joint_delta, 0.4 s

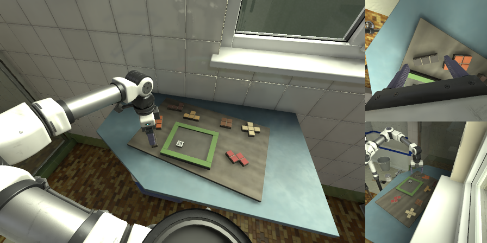R joints -89 106 94 116 77 80 37, 615 228 63, 0 0 -100, 88 48 0, 89. Torso joints 543. Base. Camera 248 17 555, 67 15 -73, 21 -98 0

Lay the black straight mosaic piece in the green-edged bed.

R504496508504508494493500 B500500500
